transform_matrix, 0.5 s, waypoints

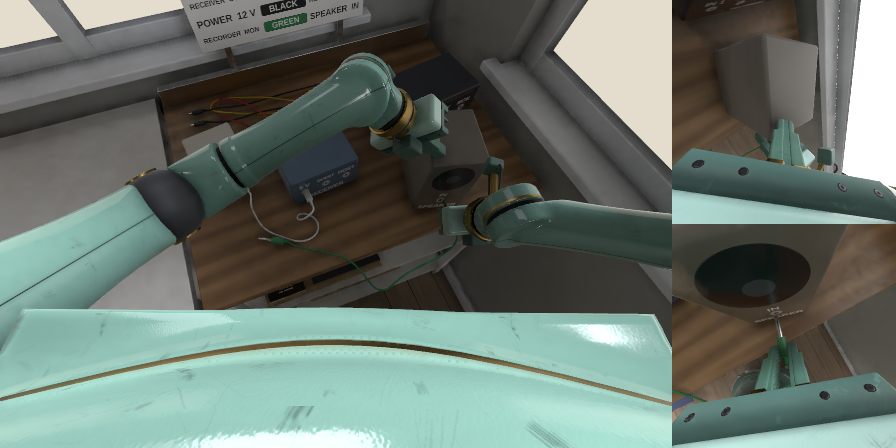R 372 -229 844, 40 4 -91, 9 -100 0, 13. L 450 -175 966, 9 -71 -70, -18 -70 69, 0. Base. Head 0 66. Camera 106 2 1409, 41 0 -91, 1 -100 0
right matrix: 0.911 0.090 0.403 0.372 0.080 -0.996 0.040 -0.229 0.405 -0.004 -0.914 0.844; gripper: 0.013
left matrix: 0.979 -0.181 0.089 0.450 -0.066 -0.704 -0.707 -0.175 0.190 0.686 -0.702 0.966; gripper: 0.000
base: 0.000 0.000 0.000
head: 0.008 1.146

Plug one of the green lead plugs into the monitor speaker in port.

right matrix: 0.910 0.091 0.404 0.377 0.080 -0.996 0.043 -0.228 0.406 -0.007 -0.914 0.828; gripper: 0.000
left matrix: 0.980 -0.179 0.089 0.451 -0.067 -0.712 -0.699 -0.176 0.188 0.679 -0.709 0.953
